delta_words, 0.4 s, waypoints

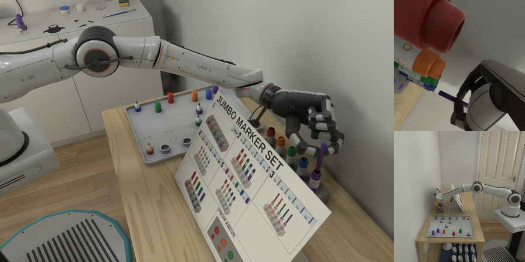R 265 539 544, 5 13 -99, 100 -2 4, 0, tips 25 54 155, 26 78 157, 9 64 90, -14 61 80, -31 59 73. Base. Camera 715, -4 64 77, 100 6 0

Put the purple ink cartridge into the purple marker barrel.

R right 1 down 3 away 1 ccw 1 open 1t501509496i502491495m500500500r500500500l501499501 B500500500
